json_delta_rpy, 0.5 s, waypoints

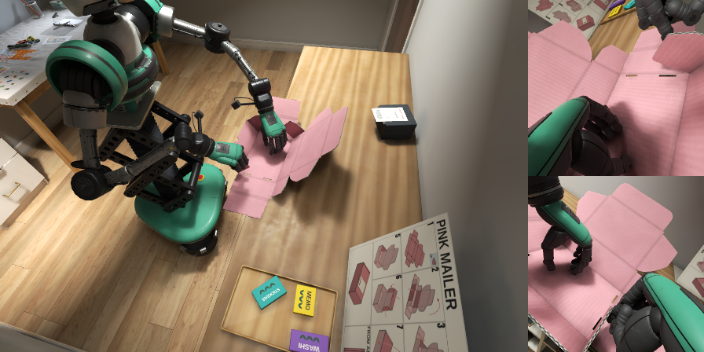R 448 -259 869, 17 17 -97, 99 -1 17, 0, tips 22 44 80, 17 47 124, 6 44 74, -10 40 66, -22 39 60. L 539 -131 818, -5 -3 -100, -53 85 0, 32, tips 15 -22 124, 21 -70 126, 4 -69 125, -12 -71 122, -27 -72 109. Base. Camera 616 -870 1591, -9 61 -79, 100 7 -6

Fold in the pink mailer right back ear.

{"right": {"position": {"x": 40.0, "y": -71.8, "z": 1.8}, "rotation": {"roll": 9.8, "pitch": -3.2, "yaw": -8.5}, "thumb": {"thumb_x": -1.0, "thumb_y": 0.0, "thumb_z": 0.0}, "index": {"index_x": -0.4, "index_y": 0.3, "index_z": -0.3}, "middle": {"middle_x": 0.0, "middle_y": 0.0, "middle_z": -0.1}, "ring": {"ring_x": -0.3, "ring_y": 0.5, "ring_z": -0.4}, "little": {"little_x": 0.1, "little_y": 0.0, "little_z": -0.1}}, "left": {"position": {"x": -0.3, "y": 2.2, "z": -13.5}, "rotation": {"roll": 1.0, "pitch": 1.2, "yaw": 0.1}, "grip": 0.42, "thumb": {"thumb_x": 0.0, "thumb_y": -1.2, "thumb_z": 0.0}, "index": {"index_x": 0.0, "index_y": -2.0, "index_z": -0.2}, "middle": {"middle_x": -0.1, "middle_y": -17.9, "middle_z": 4.8}, "ring": {"ring_x": 0.0, "ring_y": -0.4, "ring_z": 0.1}, "little": {"little_x": 0.2, "little_y": -0.3, "little_z": 0.0}}}
